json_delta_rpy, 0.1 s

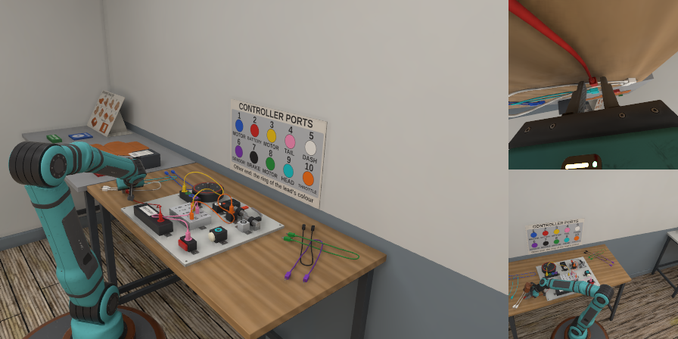R 425 336 18, 25 71 -66, -94 33 0, 27. Base. Camera -463 -1189 725, 72 61 -33, 66 -75 3

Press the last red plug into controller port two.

{"arm": {"position": {"x": -0.3, "y": 0.6, "z": 0.0}}}
